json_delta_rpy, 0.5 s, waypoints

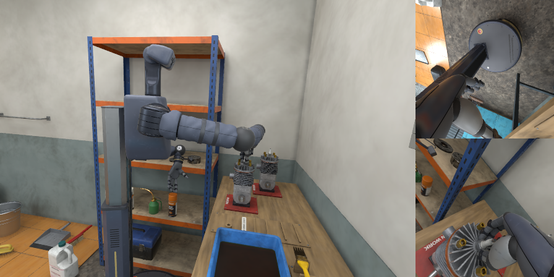R 562 97 272, 1 2 -100, 0 100 2, 13, tips 14 33 123, 24 61 125, 6 61 124, -10 41 57, -22 41 52. L 199 148 119, 26 -88 -40, 57 -20 80, 96, tips 15 12 123, 21 -106 124, 4 -106 125, -13 -107 122, -28 -104 102. Base. Camera 116 -969 602, 20 96 -18, 98 -19 5

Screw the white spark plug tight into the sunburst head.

{"right": {"position": {"x": -1.6, "y": 1.1, "z": -0.3}, "rotation": {"roll": 0.0, "pitch": 1.1, "yaw": -44.6}, "grip": 0.00, "thumb": {"thumb_x": 4.6, "thumb_y": 27.1, "thumb_z": -11.1}, "index": {"index_x": -2.3, "index_y": -13.7, "index_z": -4.8}, "middle": {"middle_x": -0.8, "middle_y": -10.7, "middle_z": -5.0}, "ring": {"ring_x": -0.4, "ring_y": 2.4, "ring_z": -1.4}, "little": {"little_x": 0.1, "little_y": 0.7, "little_z": -0.6}}, "left": {"position": {"x": -0.1, "y": 1.5, "z": 0.6}, "rotation": {"roll": -0.1, "pitch": -0.1, "yaw": 0.0}}}
